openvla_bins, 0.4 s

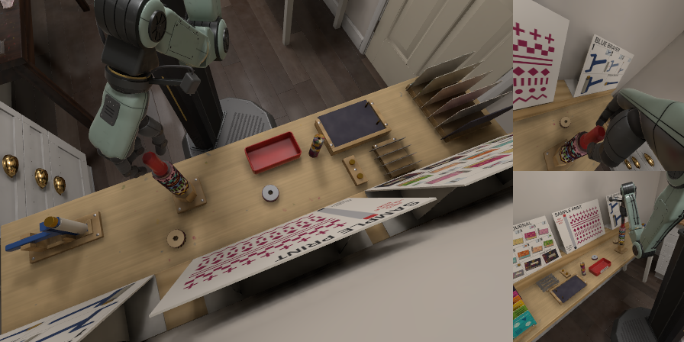R -217 -24 519, 4 36 93, -61 75 -26, 19, tips 19 29 148, 20 84 150, 8 51 87, -13 49 79. Base. Camera 740, -4 -36 -93

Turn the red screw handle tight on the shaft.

123 124 128 124 134 131 60 129 122 128 129 133 128 127 129 130 128 128 128 128 128 128
